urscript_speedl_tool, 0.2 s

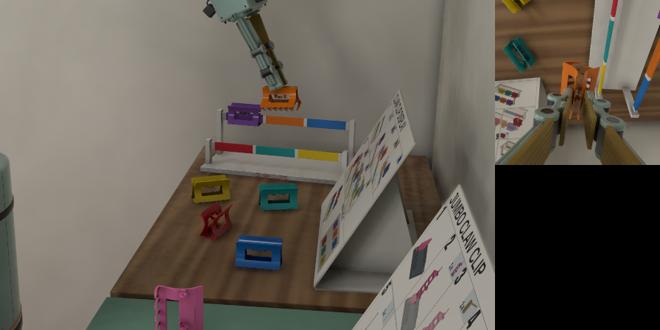R 68 356 1850, 43 89 -14, 36 -3 93, 17. Camera 1386, 0 29 96, 100 -1 0

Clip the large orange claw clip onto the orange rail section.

speedl(in_tool([0.066, 0.260, 0.012, 0.04, 0.14, -0.17]), a=5)
rq_move(242)
